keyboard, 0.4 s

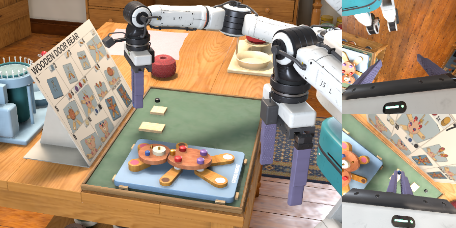R -89 702 1453, -1 100 0, -30 -1 95, 11. L 208 581 886, 0 100 0, 21 0 -98, 128. Camera 1601, 0 45 89, 100 -1 0

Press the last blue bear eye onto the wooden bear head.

R> d16 r1 s62 q29 x11
